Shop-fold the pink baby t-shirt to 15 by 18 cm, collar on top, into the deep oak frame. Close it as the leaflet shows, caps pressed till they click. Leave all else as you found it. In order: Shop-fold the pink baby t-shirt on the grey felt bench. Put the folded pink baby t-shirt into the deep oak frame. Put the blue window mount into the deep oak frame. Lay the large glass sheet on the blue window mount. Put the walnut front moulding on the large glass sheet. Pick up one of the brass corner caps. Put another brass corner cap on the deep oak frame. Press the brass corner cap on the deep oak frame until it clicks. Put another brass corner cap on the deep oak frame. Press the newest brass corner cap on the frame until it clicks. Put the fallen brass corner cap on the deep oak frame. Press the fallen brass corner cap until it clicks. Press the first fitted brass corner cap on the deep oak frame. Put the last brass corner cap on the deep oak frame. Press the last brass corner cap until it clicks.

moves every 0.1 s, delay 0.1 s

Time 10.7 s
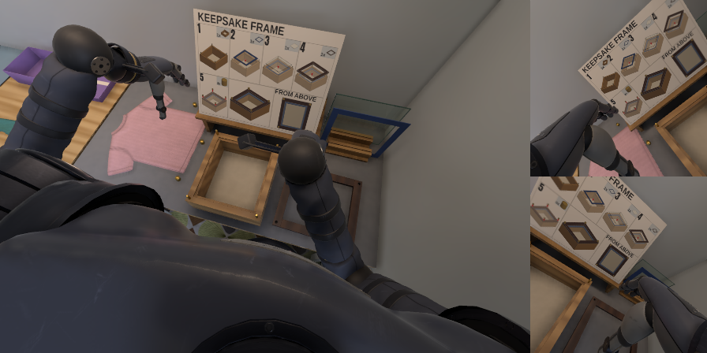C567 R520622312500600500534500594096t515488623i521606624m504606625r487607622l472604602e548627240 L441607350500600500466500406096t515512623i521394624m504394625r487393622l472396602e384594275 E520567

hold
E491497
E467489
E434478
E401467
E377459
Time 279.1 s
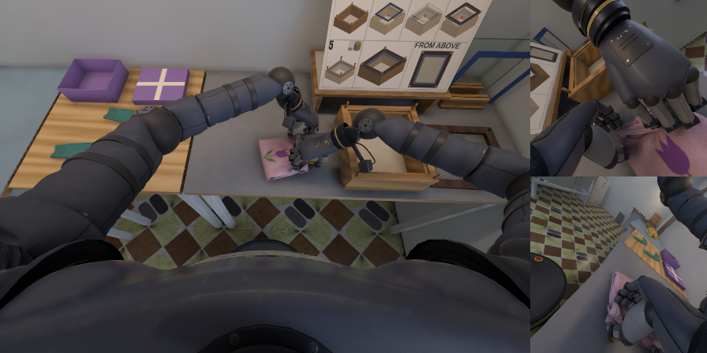C566 R532649323492600499400492496036t515521624i521572625m504572625r487572621l473575609e619584278 L529649351487599499401486496036t515479624i521428625m504428625r487428621l473425609e446587310 E500566

R508500501501500493500 L507501500500500492500
R509501500500500493500 L509501501501500493500
R509500500500500494500 L510501502501500493500
R509500501500500494500 L511502501501500493500
R511501501501500494500 L513502501500500493500
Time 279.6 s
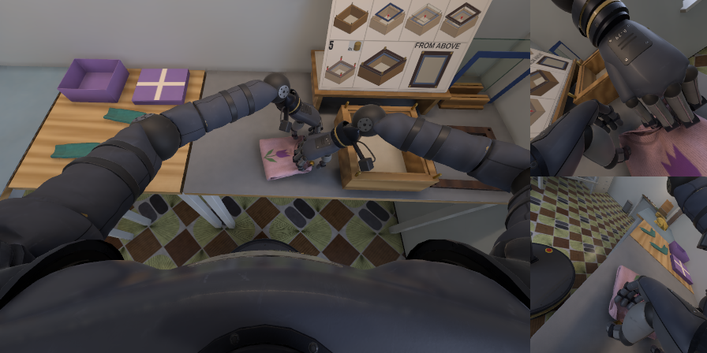C566 R537649323504600500400504496037t515521624i521572625m504572625r487572621l473575609e620581280 L534650352500600500400500496036t515479624i521428625m504428625r487428621l473425609e445590309 E500566

R512502500501500494500 L515501502500500493500
R512501500500500495500 L514500501501500494500
R510501501500500496500 L511500501501500495500
R507501501500500497500 L508500501500500496500
R504500500500500497500 L505500501
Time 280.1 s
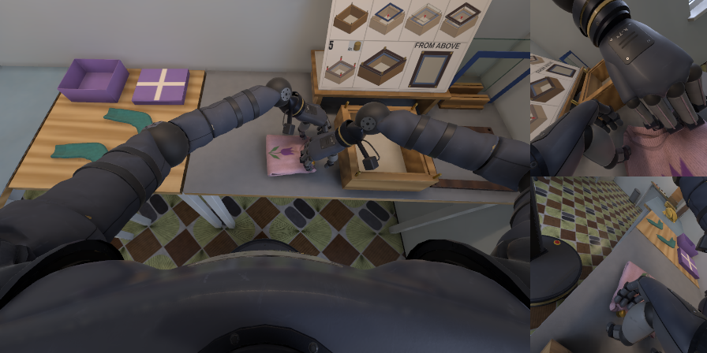C566 R543650323513599501401513496037t515521624i521572625m504572625r487572621l473575609e621580280 L541650352512599501401512496036t515479624i521428625m504428625r487428621l473425609e449593307 E500566

L503500500500500499500
R500500500
hold
Lt499500500
R500499500
R501495500500500501500 L499496500
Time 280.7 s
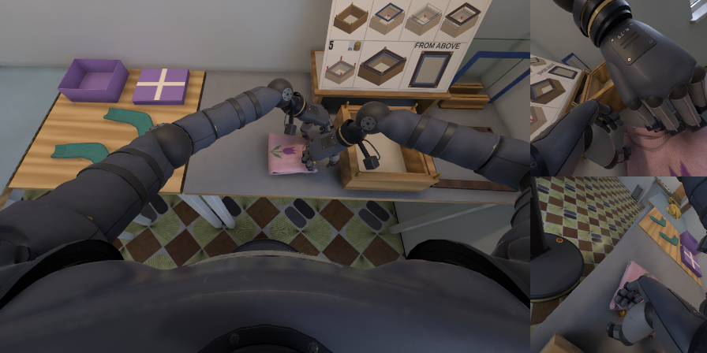C566 R544650323516599501401516496037t515521624i521572625m504572625r487572621l473575609e621579280 L543650352514599501401514496036t515479624i521428625m504428625r487428621l473425609e451594306 E500566

R502489500500500502500 L499490501
R502487500500500503500 L498484502
R502487499 L495482502500500501500
R501487499500500502500 L486485501500501503500
R501487500500500502500 L478489501500501504500
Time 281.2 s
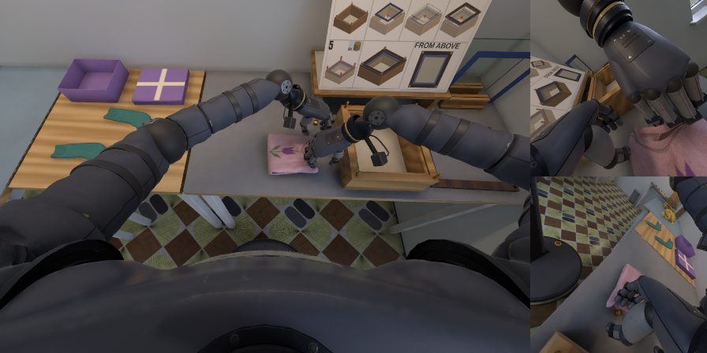C566 R545644323512599501401512496037t515521624i521572625m504572625r487572621l473575609e623577278 L541644353513599501401513496036t515479624i521428625m504428625r487428621l473425609e448592308 E500566

R501492500 L474491502500501505500e479490506
L474491501499502506500
L474492501499502506500
L474493501499501505500
L473495501500501504500
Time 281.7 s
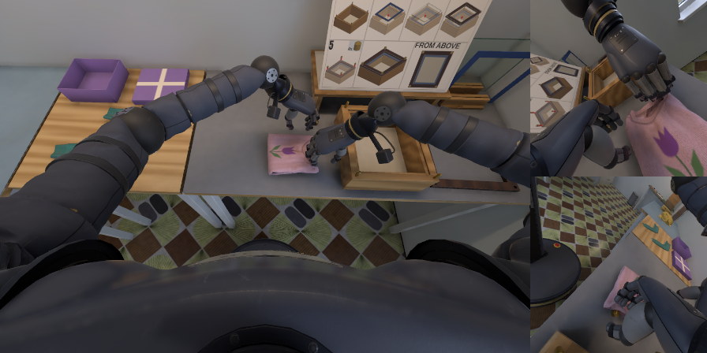C567 R545641323511599501401511496037t515521624i521572625m504572625r487572621l473575609e624576277 L527639354503600500400503499036t515479624i521428625m504428625r487428621l473425609e438587310 E500566

L473498500
L472502499
L473504498499500501500
L477503499
L482503499
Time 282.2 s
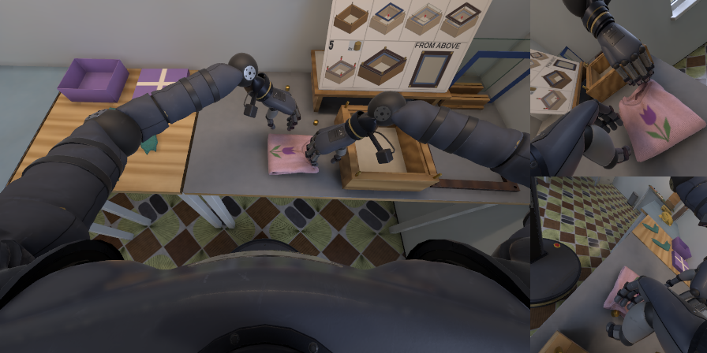C566 R545641323511599501401511496037t515521624i521572625m504572625r487572621l473575609e624576278 L513639353500600500400500499036t515479624i521428625m504428625r487428621l473425609e427587309 E500566

L487503499
L492502499
L497500500
L499500500
hold
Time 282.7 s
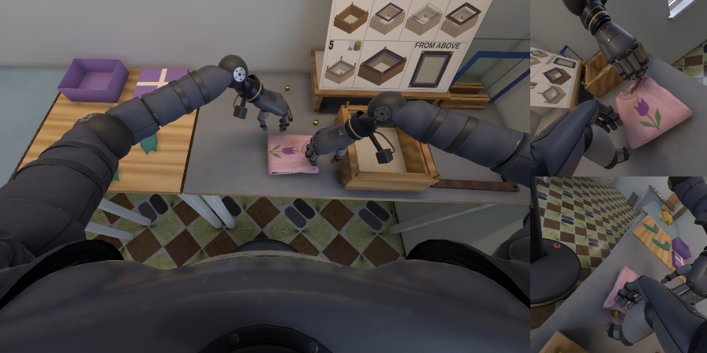C566 R545641323511599501401511496037t515521624i521572625m504572625r487572621l473575609e624576278 L508640353500600500400500499036t515479624i521428625m504428625r487428621l473425609e422587307 E500566

hold
R498499500500502501500t500497500i500503500m500503500r500503500l500503500 L499500500500501499500t500503500i500497500m500497500r500497500l500497500
R497499500500505501500 L500500500500502499500
R496499499500507501500t500498500r500503500 L500501499500504499500
R495499499500509501500 L500501498500505499500r500499500
R494498499501511501500 L500502498500506498500
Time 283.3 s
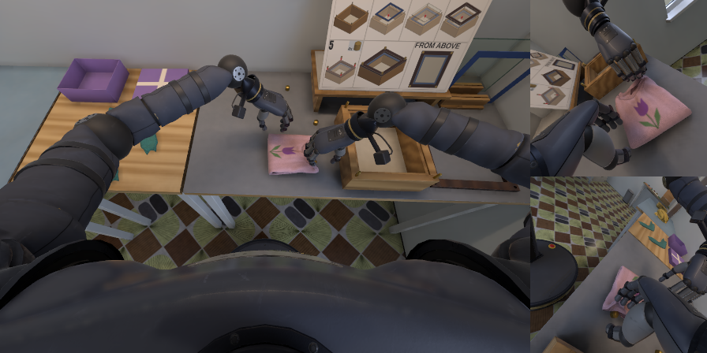C566 R544641323510600500400510502042t515518624i521575625m504575625r487575621l473577609e624576277 L508640353501600500400501503042t515482624i521425626m504425625r487425621l473423609e422588307 E500566

R493498498501512501500 L500502499500506498500
R493498498501513501500 L500502499499506498500
R493498499500513501500 L500502498499507498500
R493498499500512502500 L500502498500507498500
R492498498501512502500 L500502499500506499500
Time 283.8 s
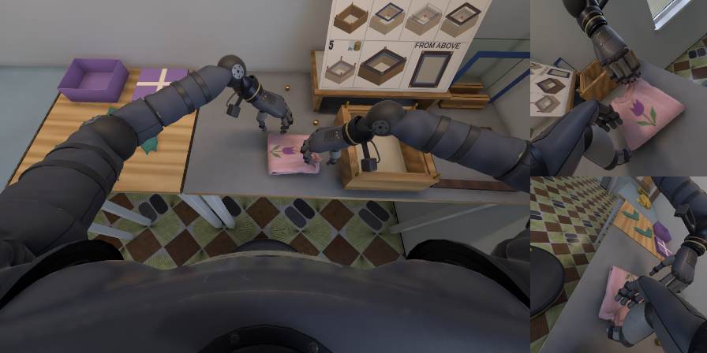C566 R541640322508600499403508525042t515518624i521575625m504575625r487576621l473578609e625576275 L508641352505600499401505514042t515482624i521425626m504425625r487425621l473423609e424589307 E500566

R492498498501513501500e502500498 L500502499499506499500
R493498498501513501500 L500502498499506498500
R493498499501513501500 L500502498500506498500
R493498498500512501500 L500502499500507498500e504498502
R492498498500512501500 L500502499500507498500
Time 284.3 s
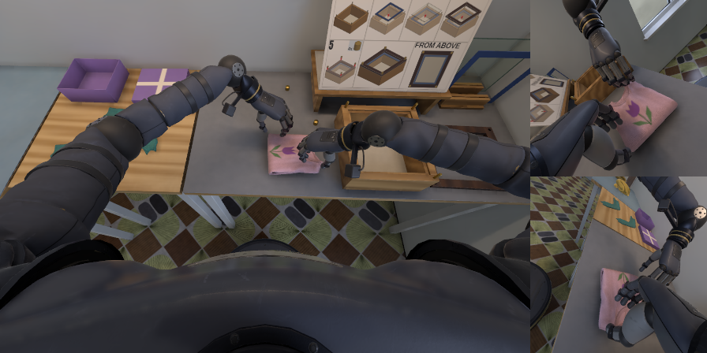C566 R537639322505600499412505547042t515518624i521575625m504575625r487576621l473578609e625578274 L508642351507600497404508525042t515482624i521425626m504425625r487425621l473423609e426589307 E500566

R493498498501513501500 L500502499499506498500
R493498498501513501500 L500502498499506499500
R493498498501512501500 L500502498500507499500
R492498498501512502500 L500501499500507498500
R493498498501513501500 L500502499499506498500
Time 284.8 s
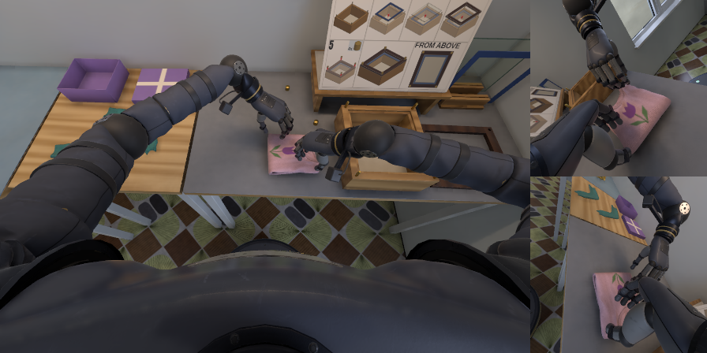C566 R533638321503600499425502566042t515518624i521575625m504575625r487576621l473578609e623582273 L508643351510599496408511538042t515482624i521425626m504425625r487425621l473423609e430589308 E500566

R493498498500513501500 L500502499499505499500
R492498499500512501500 L500501499500504499500
R492499499501512501500 L500500499500503499500
R492501499501513501500 L500501499
R492502500502513500500
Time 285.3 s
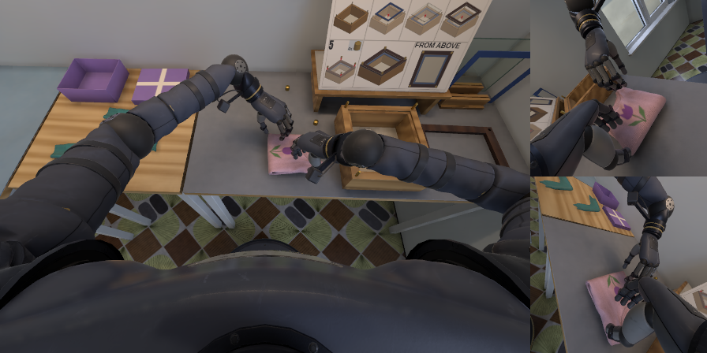C566 R529637320500600500443500582042t515518624i521575625m504575625r487576621l473578609e619589273 L508644350512599494412514545042t515482624i521425626m504425625r487425621l473423609e432589308 E500566

R491503501502512500500
R491503501502512500500
R491503501501512500500
R491503501502512500500
R491503501502513499500e482515505
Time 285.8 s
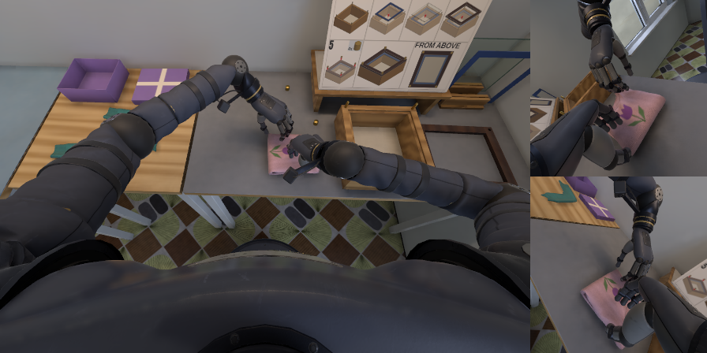C566 R524638321499600503463497593042t515518624i521575625m504575625r487576621l473578609e611598274 L508644350512599494412514546042t515482624i521425626m504425625r487425621l473423609e432589308 E500566

R491503501502513499500
R492503502502512500500
R492503501501512500500
R491503501501513500500
R491503501502513500500
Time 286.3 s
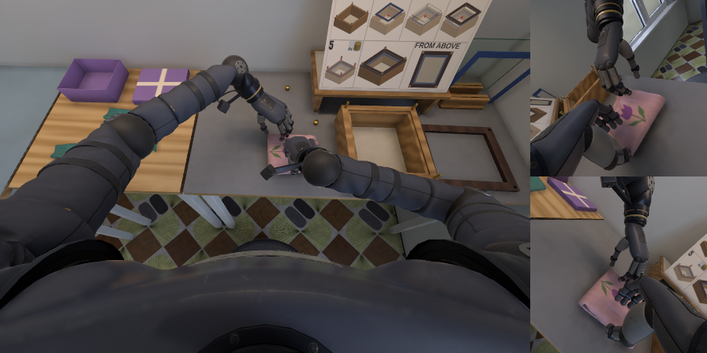C566 R520640321501600506486494599042t515518624i521575625m504575625r487576621l473578609e601606276 L508644350512599494412514546042t515482624i521425626m504425625r487425621l473423609e433589308 E500566

R491503501502512500500
R491503501502512500500
R491503502502512499500
R491503501502512499500
R491503501502513500500e478508503
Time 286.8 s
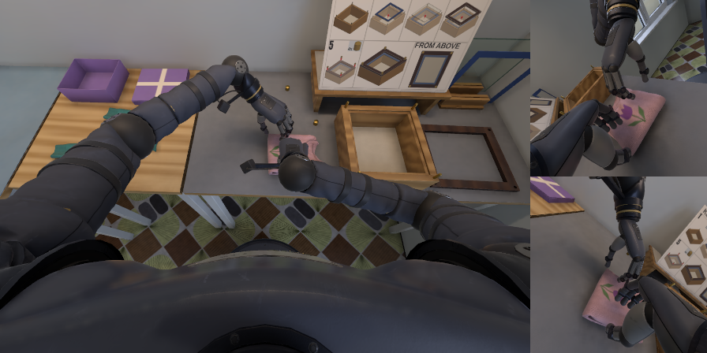C566 R515642322503600509510491599042t515518624i521575625m504575625r487576621l473578609e589613277 L508644350512599494412514546042t515482624i521425626m504425625r487425621l473423609e432589308 E500566

R491503501501513500500
R491503502501513500500
R491503501502512500500
R492503501502512500500
R493502501502510500500
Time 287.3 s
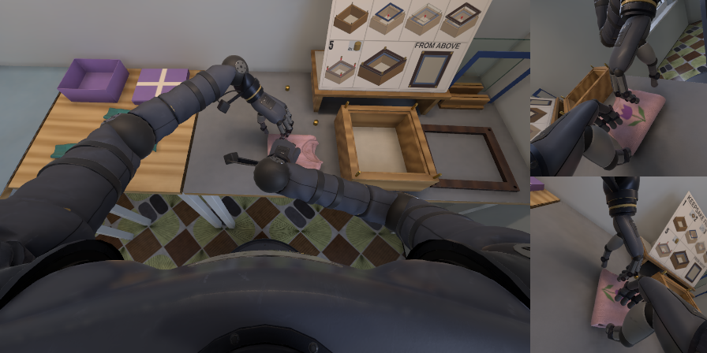C567 R510644323505599511533488594042t515518624i521575625m504575625r487576621l473578609e577618277 L508644350512599494412514546042t515482624i521425626m504425625r487425621l473423609e433589308 E500566

R494501501501508500500
R496501501501506500500
R498501501500504500500
R499501500500502500500
hold
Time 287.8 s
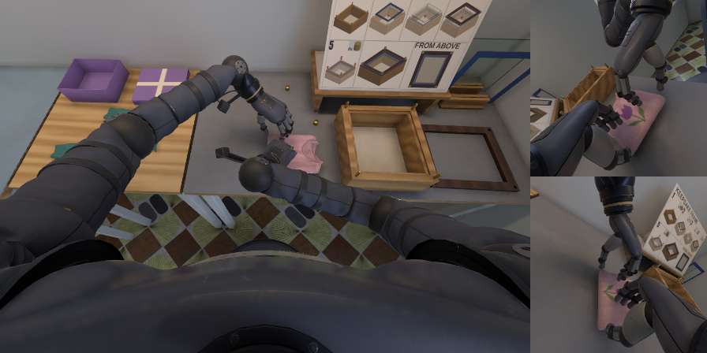C566 R508644324506599512546486588042t515518624i521575625m504575625r487576621l473578609e569620277 L508644350512599494412514546042t515482624i521425626m504425625r487425621l473423609e433589308 E500566

hold
hold
R500503500 L500502500
R500505500 L499505500
R500506499 L499507501
R501506499 L500507501
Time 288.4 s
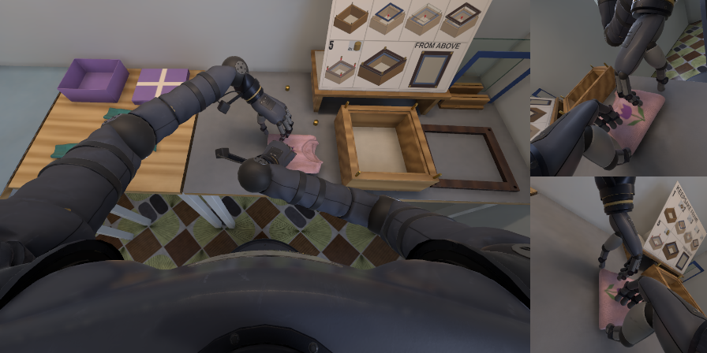C566 R508646324507599512546486588042t515518624i521575625m504575625r487576621l473578609e569620276 L508645350512599494412514546042t515482624i521425626m504425625r487425621l473423609e433590308 E500566

R501507500 L501506500
R501506500 L500506500
R500504500
hold
hold
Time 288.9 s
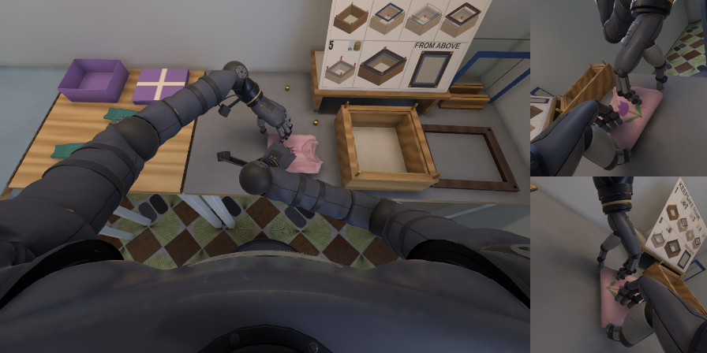C566 R508649324507599512546486588042t515518624i521575625m504575625r487576621l473578609e570620275 L508649350512599494412514546042t515482624i521425626m504425625r487425621l473423609e434591308 E500566

hold
R500502499 L500502500
R500505500 L500505500
R500506500 L500507500
R500506500e502500501 L500506500
R500506500e502500501 L500506500
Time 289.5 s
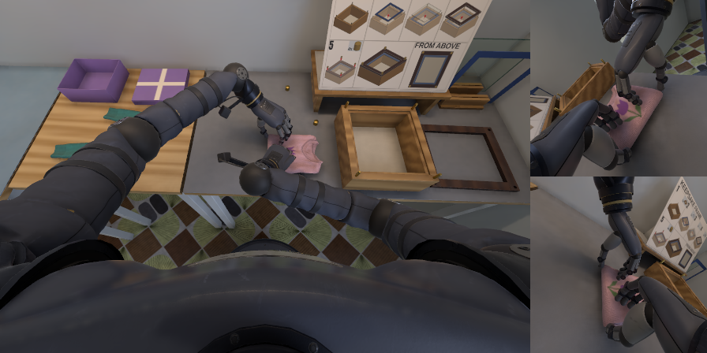C566 R508650324506599512546486588042t515518624i521575625m504575625r487576621l473578609e570621274 L508650350512599494412514546042t515482624i521425626m504425625r487425621l473423609e435591308 E500566

R500506500e501500500 L500506499
hold
hold
hold
hold
R500502500t500505500i500496500m500495500r500495500l500494500 L500502500t500494500i500505500m500505500r500505500l500505500
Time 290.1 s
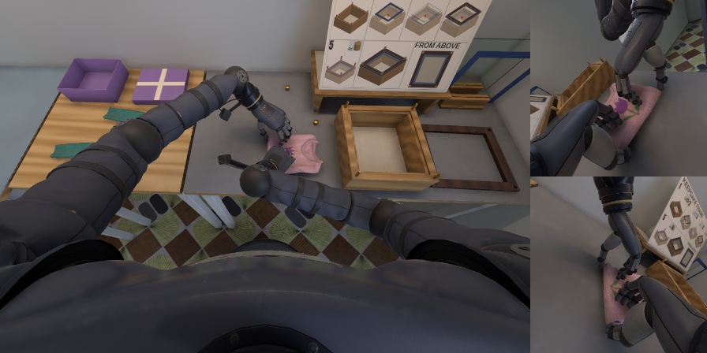C566 R508653324507599512546486588042t515518624i521575625m504575625r487576621l473578609e570621275 L508652350512599494412514546042t515482624i521425626m504425625r487425621l473423609e436592307 E500566

R500503500 L500503500
Rt500505500i500496500m500495500l500494500 Li500506500m500505500l500505500
Rt500504500i500496500m500495500r500495500l500495500 Lt500495500i500506500m500505500r500504500l500505500
Rt500504500i500496500m500495500l500495500 Li500506500m500505500r500504500l500505500
Rt500504500i500495500m500494500r500495500l500495500 Lt500495500i500506500m500505500r500504500l500505500
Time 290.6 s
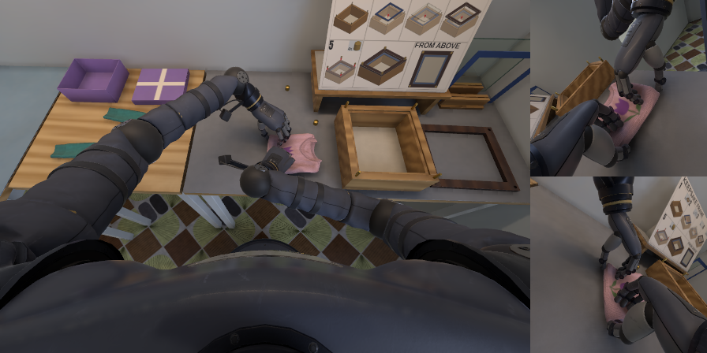C566 R508653324506599512546486588032t515524624i521572625m504571626r487570621l472570609e570621274 L508653350513599494412514546031t515476624i521431626m504430625r487430621l472429609e436592307 E500566

Rt500504500i500495500m500494500r500495500l500495500 Lt500495500i500507500m500505500r500504500l500505500
Rt500504500i500495500m500494499l500495500 Lt500495500i500507500m500505500r500504500l500505500
Rt500504500i500495500m500493499r500495500l500495500 Lt500495500i500508499m500505500r500504500l500505500
Rt500504500i500494500m500493499r500495500l500495500 Lt500495500i500509499m500506500r500504500l500505500
Rt500504500i500494500r500495500l500495500 Lt500494500i500509499m500506500r500504500l500505500
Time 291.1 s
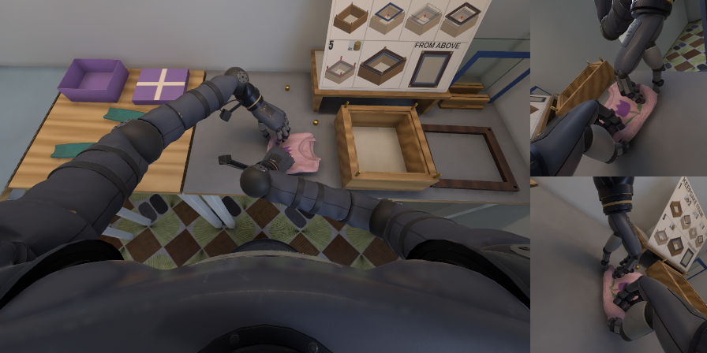C566 R508653324507599513546486588022t515529624i521566626m504565626r487563621l472562609e570621275 L508653350513599494412514546018t515470625i521438626m504436626r487436621l472437609e436592307 E500566

Rt500505500i500493500m500494500r500495500l500495500 Lt500494499i500508499m500506499r500505500l500505500
Rt500505500i500492499m500494499r500495500l500495500 Lt500493499i499508499m500506499r500505500l500505500
Rt500505500i500491499m500493499r500495500l500495500 L499502501t500493499i499504498m500506499r500505500l500505500
Rt500506500i500491499m500498499r500495500l500495500 Lm500506500r500505500l501505500
Rt500507500i500496499r500495500l501495500 Lt499499499m500506499r500505500l501505500
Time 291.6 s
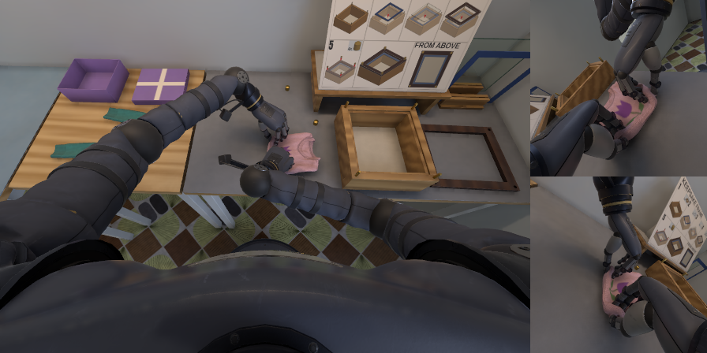C566 R508653324507599513546486588011t515534625i521560627m504560626r487556622l472555609e570621275 L508653350513599494412514546007t516465625i521442627m504443626r487443621l472445609e436592307 E500566

Rt500507499r500494500l501496500 Lt500496499i500506499m500502499r500506500
Rt500509499r500494500 Lt500490497i499509498m500503498r500505500
Rt500509499 Lt501484495i499511497m501504498
Rt501507499i500495498r501500499l500501500 Lt501483494i499512495m501505497
Rt501510497i499491498m500496499l500504500
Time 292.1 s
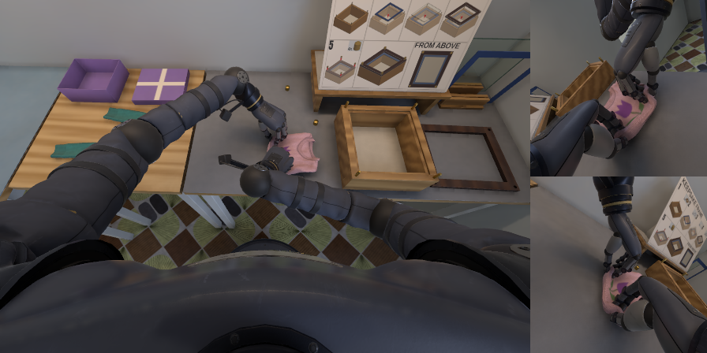C566 R508653324507599513546486588007t514539626i521561627m504560626r486551623l473549609e570621275 L508653350513599494412514546005t516463625i521442627m504444626r487451622l473449609e436592307 E500566

Rt502515494i499488496m500495498 Li499512496
Rt502518493i499486496m500494498
hold
hold
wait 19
R500499499 L500499501
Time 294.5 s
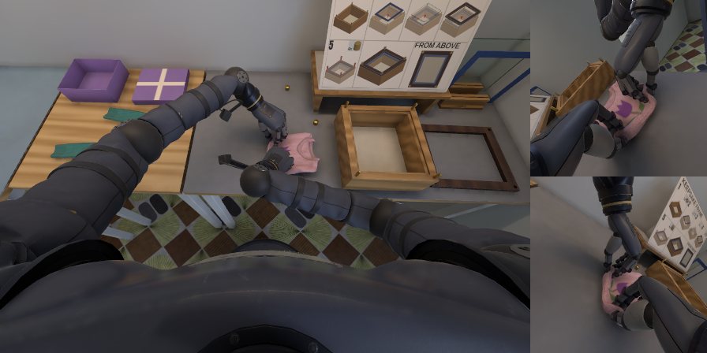C566 R508653324507599513546486588003t514541625i522559627m504560626r487553622l473553609e570621275 L508653350513599494412514546004t516462624i521443627m504443626r487451622l473450609e436592307 E500566

R500496499 L500495502
R500491499 L500491502
R500487499r500498499 L500486501
R501484499 L501483501
R501482499 L501482501
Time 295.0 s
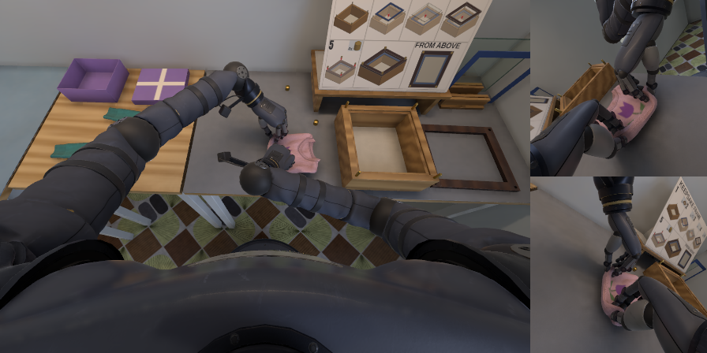C567 R508648323506599512546486588003t514541625i522559627m503560626r487552622l473553609e570620275 L508648350512599494412514546004t516462624i521443627m504443626r487451622l473450609e435591308 E500566

R501484499e496501499 L501484501
R500488499m501494498e494505492 L501487501
R501492499e494506490 L501491501
R501495499e495505492 L500494501
Re497503495
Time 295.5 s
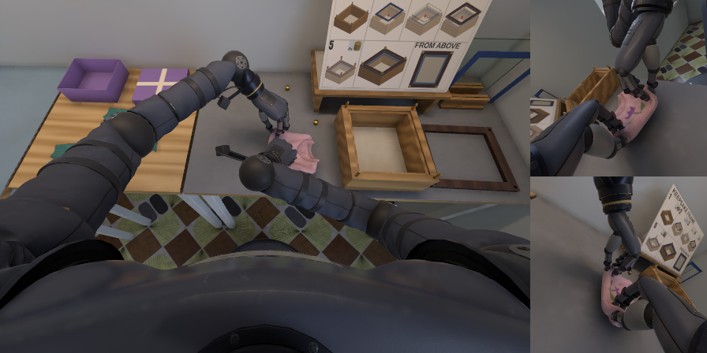C566 R509641323506599512546486588003t514541625i522559627m504560626r487551622l473553609e568621274 L509641351512599494412514546004t516462624i521443627m504443626r487451622l473450609e433589309 E500566

R500500499
hold
hold
R500499499 L501498500e500495502
R500494499e500493500 L501493500e500490502
R500487499e500486500 L500486501e500484501
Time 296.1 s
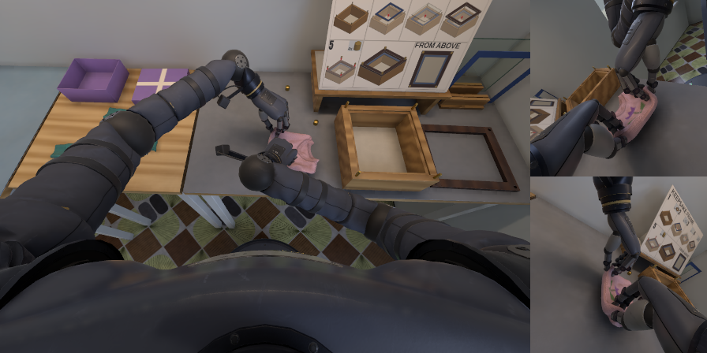C567 R509641323506599512546486588003t514541625i522559627m504560626r487551622l473553609e567622272 L509641351512599493412514546004t516462624i521443627m504443626r487451622l473450609e433588309 E500566

R500480499e500481500 L499480500e500480500
R500475499e499478501 L499474500e499477501
R500474499e499478501 L500473500e499477501
R500477500e499479500 L500477501e500478501
R500480500e500479500 L500480501e501479500
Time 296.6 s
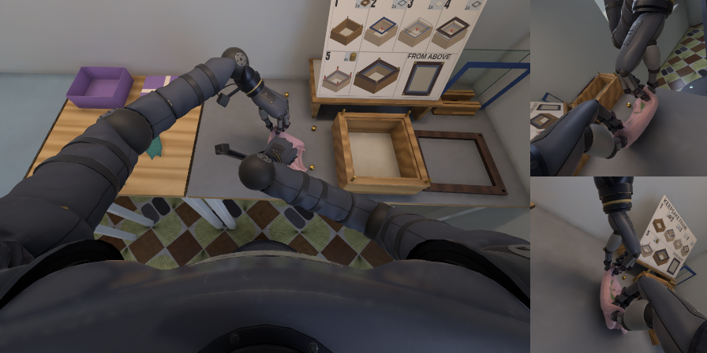C566 R509640323506599512546486588003t514541625i522559627m504560626r487551622l473553609e567622273 L509639351512599494412514546004t516462624i521443627m504443626r487451622l473450609e432587310 E500566

R500479499e500479500 L500479500e501479500
R500479499e500479500 L500479500e500479500
R500479499e500479500 L499479500e500479500
R500479500e500479500 L499479500e501479500
R500479500e500479500 L500479500e501478500
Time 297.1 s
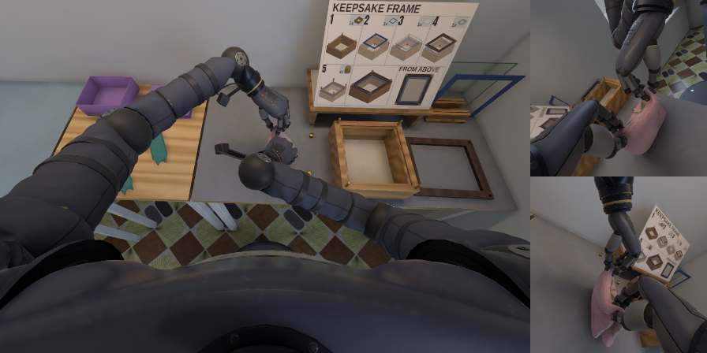C566 R508639323506599512546486588003t514541625i522559627m504560626r487551622l473553609e567622273 L509639351512599494412514546004t516462624i521443627m504443626r487451622l473450609e432587310 E500566

R500480499e500479499 L500480500e501479500
R500483499e501479498 L500483501e502480500
R501490499e502484498 L500490500e502485500
hold
R500500500
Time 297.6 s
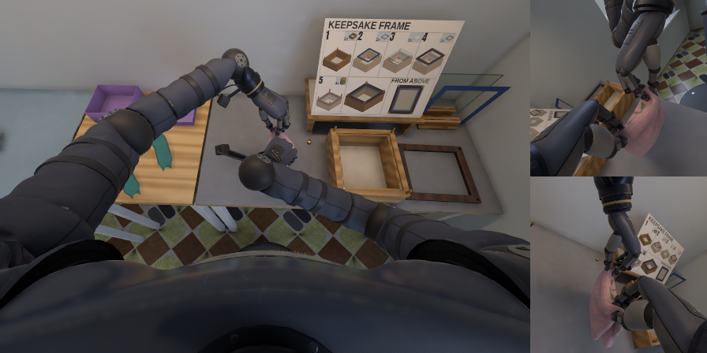C566 R509641323506599513546486588003t514541625i522559627m504560626r487551622l473553609e567622273 L509641351512599494412514546004t516462624i521443627m504443626r487451622l473450609e433587309 E500566

L500499501
hold
hold
hold
hold
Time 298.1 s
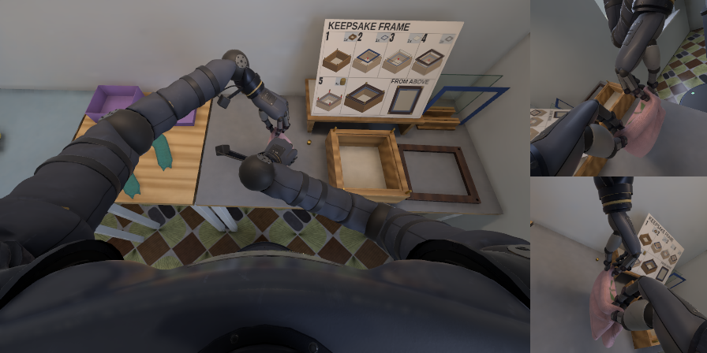C567 R509641323506599512546486588003t514541625i522559627m504560626r487551622l473553609e567622273 L509641351512599494412514546004t516462624i521443627m504443626r487451622l473450609e432587309 E500566

hold
hold
hold
R502497498500497500500 L498497500500498500500
R503493497500495500500 L496494500500496500500
